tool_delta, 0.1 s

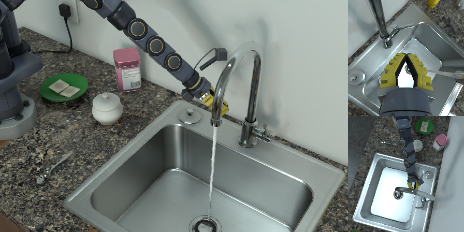R 115 730 895, 71 70 -9, -1 -12 -99, 0. Camera 1819, 0 65 76, 100 0 0

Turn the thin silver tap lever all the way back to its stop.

R500500500500500500501
